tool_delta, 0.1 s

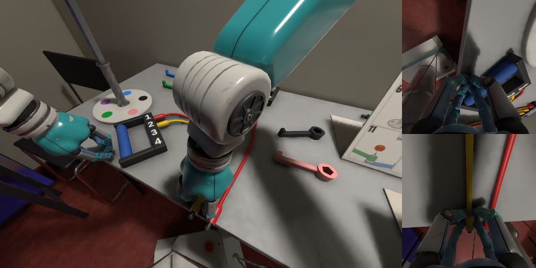R 2 284 89, -7 99 -11, 23 -9 -97, 15, tips 0 -10 122, 11 0 123, 0 18 122, -15 0 122. L -235 278 191, 25 95 21, -50 -6 87, 4, tips 0 9 124, 8 0 124, 0 -9 126, -1 0 118. Base. Head -8 48. Camera 297, 0 74 67, 100 0 0

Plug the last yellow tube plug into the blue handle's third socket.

R499500492500500500485t500525481i466500471m500467475r532500476 L500500500500500500496t500494497i494500497m500512494r497500501 B500500500 E501500
